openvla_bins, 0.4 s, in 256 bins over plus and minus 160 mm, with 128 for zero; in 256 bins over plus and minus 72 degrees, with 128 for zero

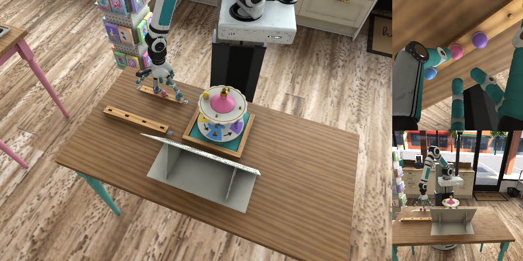R -160 -215 1315, 0 55 83, 38 -77 51, 39, tips 0 -27 147, 109 -35 133, 16 22 146, -16 22 146, -110 -36 131. Base. Camera 1061, -1 -55 -83

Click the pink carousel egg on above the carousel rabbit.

129 151 159 129 129 128 38 128 135 128 128 128 128 124 123 128 132 122 128 129 128 129 128 128 128
